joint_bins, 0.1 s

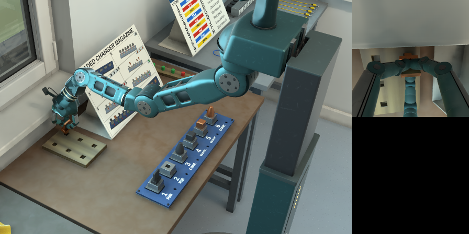R joints -1 47 50 30 -66 112, 704 39 70, 21 -12 -97, -51 -86 0, 3, tips 0 -7 150, 6 4 149, -13 7 153. Torso joints 617. Base. Camera -282 1099 1264, 34 -69 -63, -88 -48 5

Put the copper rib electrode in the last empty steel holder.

128 129 133 128 121 132 0 128 128 128 128 128 128 128 128 128 128 128 128 128
